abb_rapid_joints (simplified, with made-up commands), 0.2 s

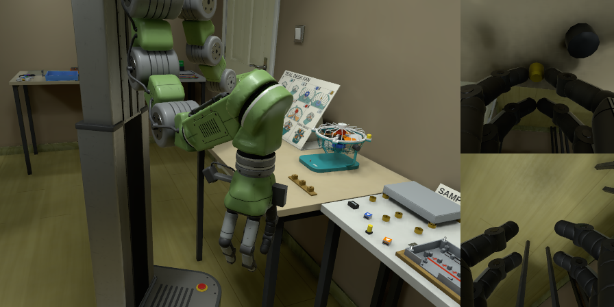R joints 50 -3 46 74 110 160 -10, 352 -518 155, 0 0 -100, 34 94 0, 35, tips 19 -26 146, 18 25 147, -18 25 147, -18 -25 146. L joints 68 23 10 58 132 96 121, 215 729 28, -22 30 -93, -81 -59 0, 14, tips 19 14 147, 18 -16 146, -18 -8 147, -18 8 147. Torso joints 760. Base. Camera 373 -1008 516, -11 93 -36, 99 14 5
T_ROB_R: MoveAbsJ [50.0,-3.1,46.0,74.1,109.9,159.9,-10.2], v10, fine, tool0;
T_ROB_R: g_MoveTo 35.2;
T_ROB_R: Set_thumb [18.9,-25.7,146.1];
T_ROB_R: Set_index [18.4,25.4,146.7];
T_ROB_R: Set_middle [-18.4,25.2,146.5];
T_ROB_R: Set_ring [-18.4,-24.9,146.3];
T_ROB_L: MoveAbsJ [67.5,22.8,10.4,58.3,132.2,96.0,121.1], v10, fine, tool0;
T_ROB_L: g_MoveTo 14.0;
T_ROB_L: Set_thumb [18.7,13.7,146.6];
T_ROB_L: Set_index [18.4,-16.2,146.5];
T_ROB_L: Set_middle [-18.4,-8.0,146.7];
T_ROB_L: Set_ring [-18.4,7.5,147.0];
Set_torso [760.1];
Set_base [0.0,0.0,0.0];

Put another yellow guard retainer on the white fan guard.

T_ROB_R: MoveAbsJ [50.1,-3.0,45.9,74.1,109.9,159.8,-10.2], v10, fine, tool0;
T_ROB_R: g_MoveTo 35.1;
T_ROB_R: Set_thumb [18.9,-25.9,146.1];
T_ROB_R: Set_index [18.4,25.8,146.8];
T_ROB_R: Set_middle [-18.4,25.5,146.6];
T_ROB_R: Set_ring [-18.4,-25.2,146.4];
T_ROB_L: MoveAbsJ [65.7,18.1,14.3,63.9,129.6,101.7,116.4], v150, fine, tool0;
T_ROB_L: g_MoveTo 0.0;
T_ROB_L: Set_thumb [18.8,10.7,145.6];
T_ROB_L: Set_index [18.4,-11.2,145.5];
T_ROB_L: Set_middle [-18.4,-4.0,144.7];
T_ROB_L: Set_ring [-18.4,3.6,145.0];
Set_base [0.0,-0.2,0.0];
